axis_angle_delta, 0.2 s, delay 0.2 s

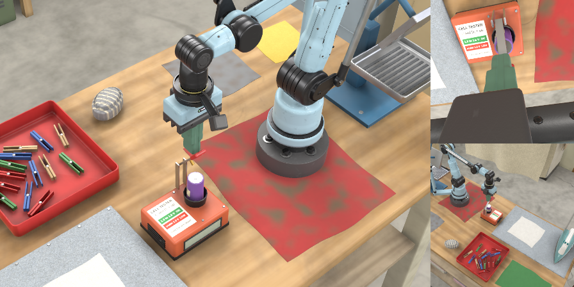R 204 196 202, 0 0 -100, -71 -71 0, 0. Camera 125 1108 1156, 3 -69 -72, -100 -8 4

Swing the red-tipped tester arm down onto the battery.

position: -2.3 2.3 -3.9; rotation: 0.72 0.70 0.03 0.3; gripper: 0.1
